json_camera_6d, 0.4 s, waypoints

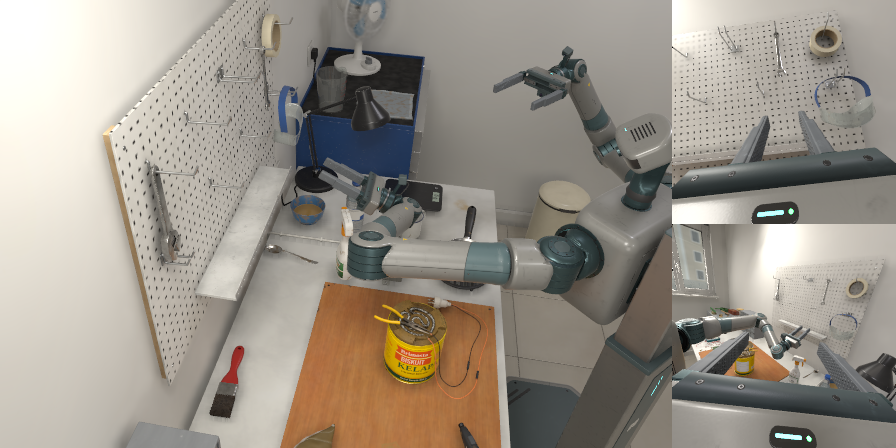R 522 -371 1707, -81 40 -43, -59 -50 63, 128. L -26 -151 1619, -87 -46 -16, 18 -62 76, 54. Camera 2052, 3 -78 -62
{"right": {"position": [0.522, -0.371, 1.707], "rotation": [-0.038, -0.767, -0.640, -0.591, -0.500, 0.634], "gripper": 0.128}, "left": {"position": [-0.026, -0.151, 1.619], "rotation": [0.453, -0.635, -0.626, 0.185, -0.620, 0.763], "gripper": 0.054}}

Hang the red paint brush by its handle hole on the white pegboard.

{"right": {"position": [0.522, -0.370, 1.706], "rotation": [-0.037, -0.767, -0.641, -0.590, -0.501, 0.633], "gripper": 0.128}, "left": {"position": [-0.046, -0.001, 1.562], "rotation": [0.070, -0.696, -0.715, 0.496, -0.598, 0.630], "gripper": 0.076}}
